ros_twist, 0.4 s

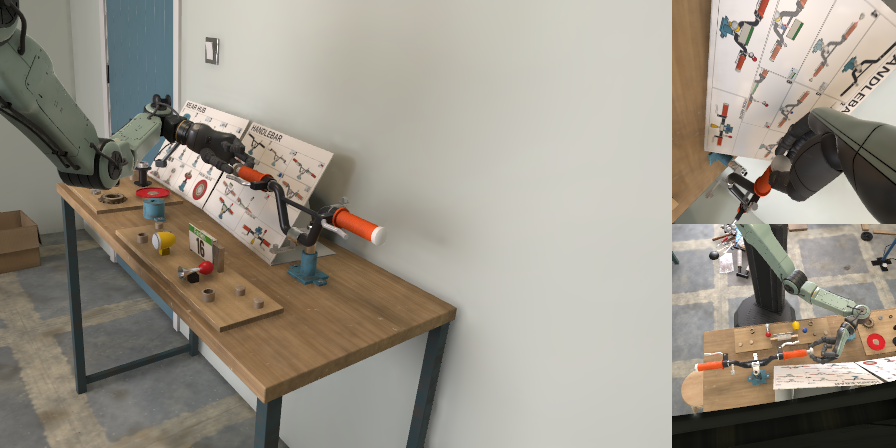R 413 504 191, 50 -84 -19, 83 53 -16, 24, tips 22 33 148, 30 76 150, 7 76 149, -13 52 67. Base. Camera 454 -724 498, 17 93 -33, 98 -14 11

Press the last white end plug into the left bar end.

twist: {linear: {x: -0.003, y: 0.006, z: 0.003}, angular: {x: -0.01, y: 0.00, z: 0.01}}
gripper: {position: 0.009}
thumb: {thumb_x: 0.000, thumb_y: 0.000, thumb_z: 0.000}
index: {index_x: 0.000, index_y: 0.000, index_z: 0.000}
middle: {middle_x: 0.000, middle_y: 0.000, middle_z: 0.000}
ring: {ring_x: 0.000, ring_y: 0.000, ring_z: 0.000}
cmd_vel: {linear: {x: 0.000, y: 0.000}, angular: {z: 0.002}}
